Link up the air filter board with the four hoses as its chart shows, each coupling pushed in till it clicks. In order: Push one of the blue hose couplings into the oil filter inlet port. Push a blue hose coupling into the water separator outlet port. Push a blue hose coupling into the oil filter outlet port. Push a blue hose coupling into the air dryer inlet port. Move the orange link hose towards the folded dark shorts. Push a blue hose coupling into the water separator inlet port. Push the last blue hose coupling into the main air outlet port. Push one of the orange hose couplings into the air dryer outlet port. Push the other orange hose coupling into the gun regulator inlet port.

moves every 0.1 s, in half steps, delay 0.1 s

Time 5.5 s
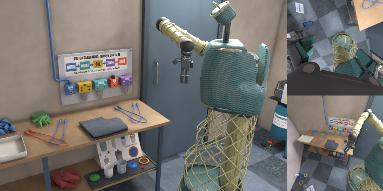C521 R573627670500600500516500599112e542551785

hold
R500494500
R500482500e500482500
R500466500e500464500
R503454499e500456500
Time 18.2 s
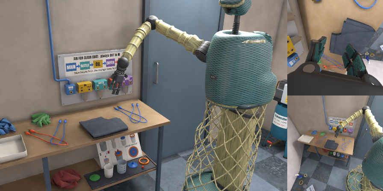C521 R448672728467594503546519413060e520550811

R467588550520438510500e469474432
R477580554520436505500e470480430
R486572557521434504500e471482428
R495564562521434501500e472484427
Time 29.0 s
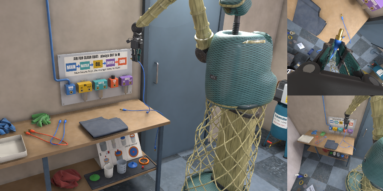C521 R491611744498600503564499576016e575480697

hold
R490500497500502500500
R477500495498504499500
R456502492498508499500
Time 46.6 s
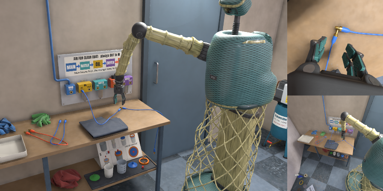C521 R456713774500600501597500474060e497556723

hold
hold
hold
hold
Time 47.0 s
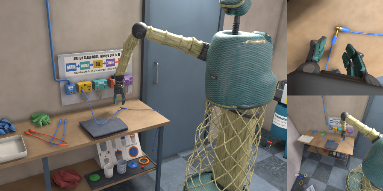C521 R455713774500600501597500474060e497556723

hold
hold
hold
hold
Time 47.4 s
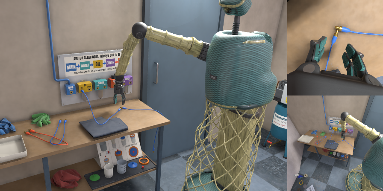C521 R455713774501600501597500474060e497556723

R502498501
hold
hold
hold
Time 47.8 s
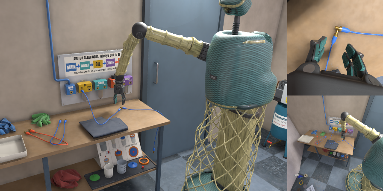C521 R456713774500600501597500474060e497556723

hold
hold
hold
hold
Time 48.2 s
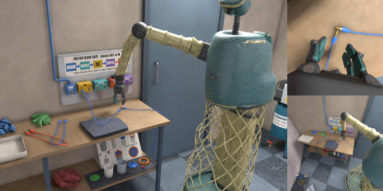C521 R456713774500600501597500474060e497556723

hold
hold
R499500497
hold
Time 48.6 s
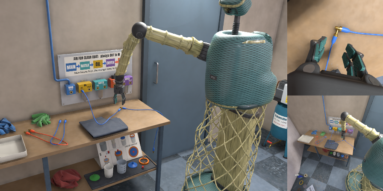C521 R456713774500600501597500474060e497556723

R501498498
R502498501
hold
hold
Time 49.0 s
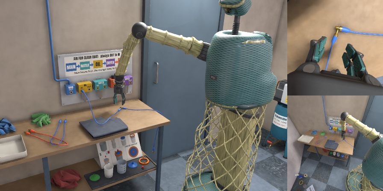C521 R455713774500600501597500474060e497556723

R501498498
hold
R501502498503500499474
R498510499505502499500
R497522498508506498500
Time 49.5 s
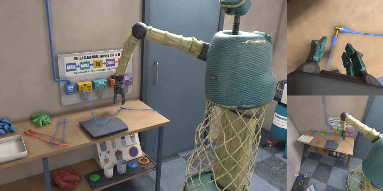C521 R455714774501600503597500474048e497556722

R492536498512510496500
R490548497515510495500
R492550493514508497500
R498544496510506499500
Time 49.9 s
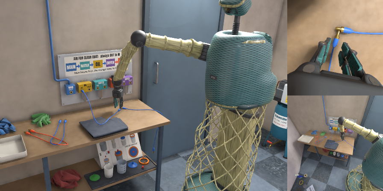C521 R454723774505599511595499468034e496568712

R500536500
R500530500
R498520499
R501512498
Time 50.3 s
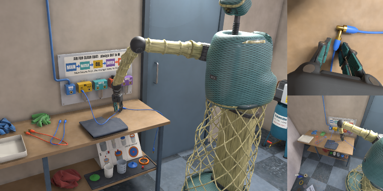C521 R453730773505599514594500466034e495578708

hold
hold
R501504498495500501500
R503502499488498504500
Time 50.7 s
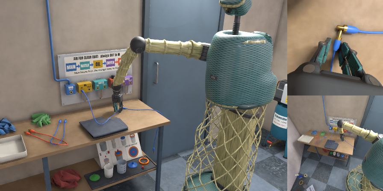C521 R453730773505599514594500466034e495579708

R502504501487498506500
R502506501488500504500
R501506498492500502500
hold
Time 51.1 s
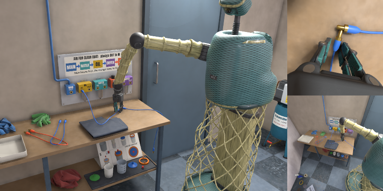C521 R453731774501600504594500467034e493573720

R501504498
hold
R501504498500500500490
R500502500500500500490
R500498500501500498490
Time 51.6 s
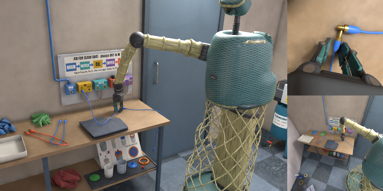C521 R453731774501600503594500467033e493572723

R500498500503500499477
hold
R498498492
R495498485
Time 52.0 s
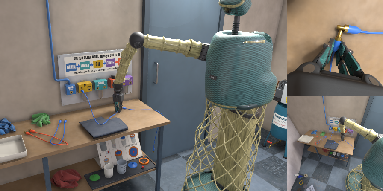C521 R453731774501600504594500467016e493572722

R491496473e502506473
R489496465e504506467
R489496468e504502474
R495496478e503498483
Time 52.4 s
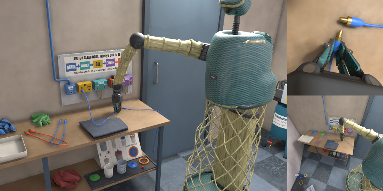C521 R451731769501600504594500467015e494573717

R499490490e502492492
R499480495e503486495
R499462497500498500500e507472492
R499440495500494500500e511456486
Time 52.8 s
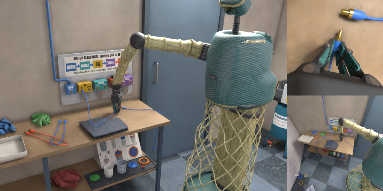C521 R451729766501600504594500467015e495572715

R499418495500486500500e517438484
R499402495500478500500e523422486
R499390495499468497500
R498384496501460498500
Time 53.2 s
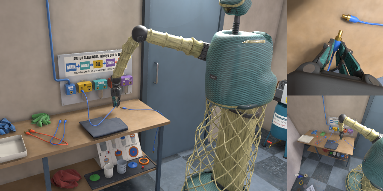C521 R450712765500600504597501476015e498558712

R496382495501456498500
R492384490501456498500
R481402481501456498500e536436487
R473428479501456498500e525460490
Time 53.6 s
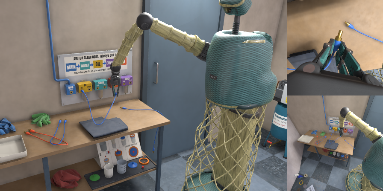C521 R449687763499600504600501508015e507537711

R462468486499458497500e506488506
R456500504498462499500
R458524526500468500500
R462530543500474500500
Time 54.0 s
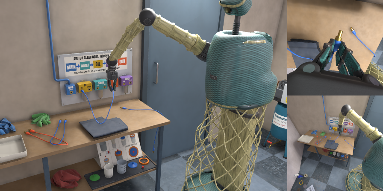C521 R441678761499600504592499538015e509533713

R471524543499482502500
R480514537499490502500
R487506525
R494500513502498501500
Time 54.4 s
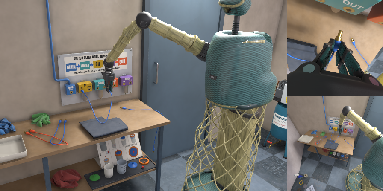C521 R434684770498600504586500551015e504539723

R499498506
hold
hold
hold
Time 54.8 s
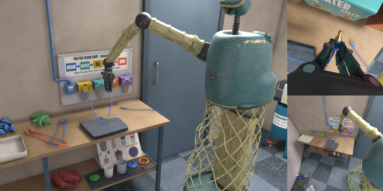C521 R433684772498600504585500552015e503539724

R500498500
R498498503
R497496505
R496496507501500503500
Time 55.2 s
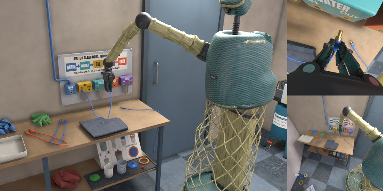C521 R433684773498600504585500552015e503540724

R495498509502502504500
R497498510
R497498510
R497498510
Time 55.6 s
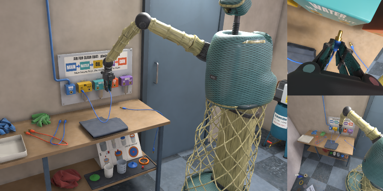C521 R432684775496600505586500551015e503540725

R497498510
R495498509
R495498509
R497498510
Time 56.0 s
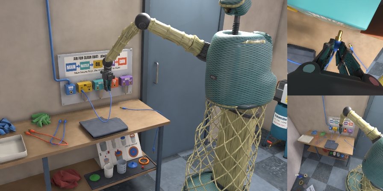C521 R430684777496600505586500551015e502541727

R497498512
R497498512
R497498510
R495498509
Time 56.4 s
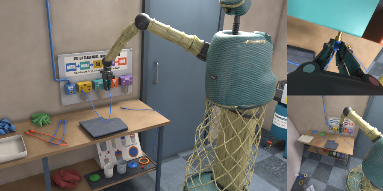C521 R429684779496600505586500551015e502542729

R494498510
R493500512
R492500514
R491500515
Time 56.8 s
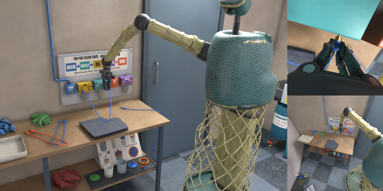C521 R428683780497600505586500551015e501543730

R492500516
R491500518
R489500522
R485500524
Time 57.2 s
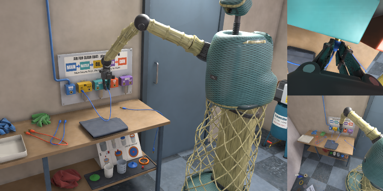C521 R428683781498600504586500551015e501543731

R483500527
R482502529
R480502532
R484500530e496510500
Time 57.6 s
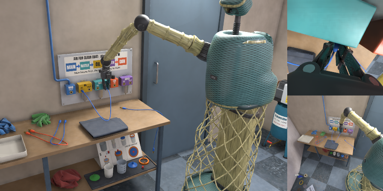C521 R427683783498600503586500551016e500544733

R498502503502500501500e502496497
R498502503503500502500e504492493
R498502503
hold
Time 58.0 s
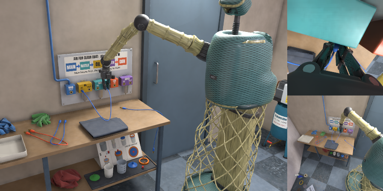C521 R427683783498600503586500551016e500544733

R498502503
hold
R498502503505500503500
R501500498
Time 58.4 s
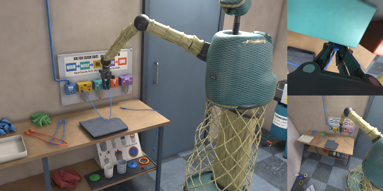C521 R427683783498600503586500551016e500544733

R501500494
hold
hold
hold
R502500497502500501540
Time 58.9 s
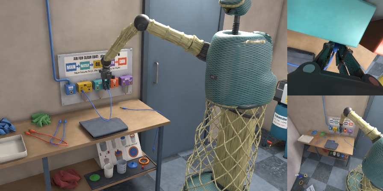C521 R427683783497600505586500551016e501543731

R502498497502500501540
R502490497500500500540
R503480495500498500500
R511470490
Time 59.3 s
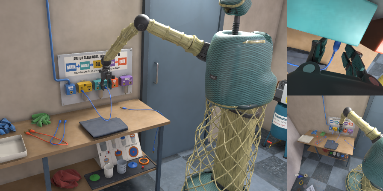C521 R427683782497600505586500551061e501543731

R515464479500494500500
R522462464500488500500
R528466454500480500500
R540476454498472499500
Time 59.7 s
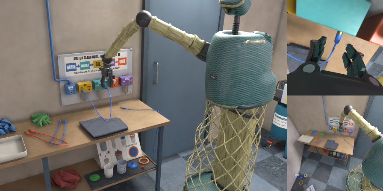C521 R430676778496600505583500556060e504536728

R551486463499466497500
R566494488499462497500
R579498513499458497500
R592500537499454497500
